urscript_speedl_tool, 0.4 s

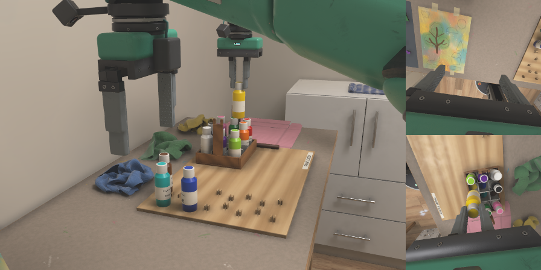R 96 189 1064, 0 100 0, -93 0 37, 23. L -73 143 481, 0 100 0, 37 0 93, 110. Base. Camera 1242, 0 30 95, 100 1 0

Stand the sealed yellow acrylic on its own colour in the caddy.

speedl(in_tool([-0.012, -0.003, 0.038, 0.00, 0.00, 0.00]), a=5) # right
rq_move(223) # right
speedl(in_tool([0.000, 0.000, 0.000, 0.00, 0.00, 0.00]), a=5) # left
rq_move(0) # left
set_base([0.000, 0.000, 0.000])
